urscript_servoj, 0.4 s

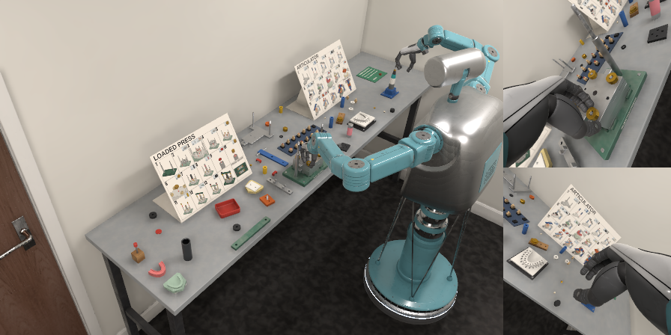R joints 133 81 -95 124 86 -85 43, 432 -350 297, 0 0 -100, 100 0 0, 29, tips 15 25 124, 23 69 125, 7 69 125. L joints 97 77 -100 113 76 -44 16, 491 329 88, 0 0 -100, -90 43 0, 30, tips 16 -25 124, 24 -70 126, 7 -69 125. Torso joints 291. Base. Camera -367 1674 1388, 51 -57 -64, -75 -66 0
servoj([2.3258, 1.4132, -1.6569, 2.1623, 1.5016, -1.4757, 0.7511]) # right
rq_move(178) # right
set_thumb([0.015, 0.025, 0.124]) # right
set_index([0.023, 0.069, 0.125]) # right
set_middle([0.007, 0.069, 0.125]) # right
servoj([1.6930, 1.3406, -1.7430, 1.9706, 1.3295, -0.7694, 0.2743]) # left
rq_move(174) # left
set_thumb([0.016, -0.025, 0.124]) # left
set_index([0.024, -0.070, 0.126]) # left
set_middle([0.007, -0.069, 0.125]) # left
set_torso([0.291])
set_base([0.000, 0.000, 0.0000])

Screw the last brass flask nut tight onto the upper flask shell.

servoj([2.3252, 1.4132, -1.6575, 2.1611, 1.5013, -1.4748, 0.7500]) # right
servoj([1.7717, 1.2912, -1.6659, 2.0131, 1.2845, -0.9422, 0.4920]) # left
rq_move(171) # left
set_thumb([0.015, -0.024, 0.124]) # left
set_middle([0.007, -0.070, 0.125]) # left
set_base([0.000, 0.000, 0.0001])
